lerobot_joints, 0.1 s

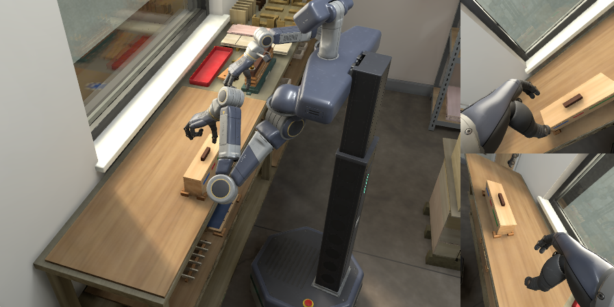R joints 63 89 -85 113 91 -57 0, 443 -150 1030, 1 1 -100, 65 76 1, 63, tips 15 8 124, 23 86 126, 6 86 125, -10 41 66, -21 39 59. L joints 60 59 -60 135 45 -113 51, 389 232 1052, 1 0 -100, -99 -16 -1, 70, tips 15 -4 125, 24 -89 126, 6 -89 125, -10 -41 65, -22 -39 59. Torso joints 601. Base. Camera -362 1368 2117, 37 -67 -64, -88 -48 -2
{"right_j1.pos": 63.3, "right_j2.pos": 88.7, "right_j3.pos": -85.5, "right_j4.pos": 112.6, "right_j5.pos": 90.7, "right_j6.pos": -57.0, "right_j7.pos": -0.4, "right_grip.pos": 66, "right_thumb_x.pos": 15.2, "right_thumb_y.pos": 7.6, "right_thumb_z.pos": 124.4, "right_index_x.pos": 23.3, "right_index_y.pos": 85.6, "right_index_z.pos": 125.7, "right_middle_x.pos": 5.9, "right_middle_y.pos": 85.5, "right_middle_z.pos": 125.4, "right_ring_x.pos": -10.0, "right_ring_y.pos": 40.5, "right_ring_z.pos": 65.6, "right_little_x.pos": -21.5, "right_little_y.pos": 38.8, "right_little_z.pos": 59.4, "left_j1.pos": 60.4, "left_j2.pos": 58.6, "left_j3.pos": -60.4, "left_j4.pos": 135.0, "left_j5.pos": 44.8, "left_j6.pos": -113.2, "left_j7.pos": 50.9, "left_grip.pos": 73, "left_thumb_x.pos": 14.7, "left_thumb_y.pos": -4.0, "left_thumb_z.pos": 124.7, "left_index_x.pos": 23.7, "left_index_y.pos": -89.1, "left_index_z.pos": 125.9, "left_middle_x.pos": 6.4, "left_middle_y.pos": -89.2, "left_middle_z.pos": 125.3, "left_ring_x.pos": -10.3, "left_ring_y.pos": -41.0, "left_ring_z.pos": 64.9, "left_little_x.pos": -21.7, "left_little_y.pos": -39.1, "left_little_z.pos": 58.9, "t1.pos": 600.9, "forward.pos": 0.0, "left.pos": 0.0, "turn_left.pos": 0.0}

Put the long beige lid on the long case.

{"right_j1.pos": 63.2, "right_j2.pos": 88.8, "right_j3.pos": -85.5, "right_j4.pos": 112.5, "right_j5.pos": 90.8, "right_j6.pos": -57.1, "right_j7.pos": -0.5, "right_grip.pos": 66, "right_thumb_x.pos": 15.4, "right_thumb_y.pos": 7.7, "right_thumb_z.pos": 124.4, "right_index_x.pos": 23.3, "right_index_y.pos": 85.2, "right_index_z.pos": 125.7, "right_middle_x.pos": 5.9, "right_middle_y.pos": 85.3, "right_middle_z.pos": 125.5, "right_ring_x.pos": -10.0, "right_ring_y.pos": 40.4, "right_ring_z.pos": 65.3, "right_little_x.pos": -21.2, "right_little_y.pos": 38.8, "right_little_z.pos": 59.5, "left_j1.pos": 72.9, "left_j2.pos": 61.5, "left_j3.pos": -62.5, "left_j4.pos": 136.9, "left_j5.pos": 52.4, "left_j6.pos": -107.2, "left_j7.pos": 47.8, "left_grip.pos": 73, "left_thumb_x.pos": 14.8, "left_thumb_y.pos": -4.1, "left_thumb_z.pos": 124.7, "left_index_x.pos": 23.6, "left_index_y.pos": -89.3, "left_index_z.pos": 125.9, "left_middle_x.pos": 6.3, "left_middle_y.pos": -89.8, "left_middle_z.pos": 125.2, "left_ring_x.pos": -10.3, "left_ring_y.pos": -40.0, "left_ring_z.pos": 65.9, "left_little_x.pos": -21.4, "left_little_y.pos": -39.2, "left_little_z.pos": 59.3, "t1.pos": 600.7, "forward.pos": 0.0, "left.pos": 0.0, "turn_left.pos": 0.0}
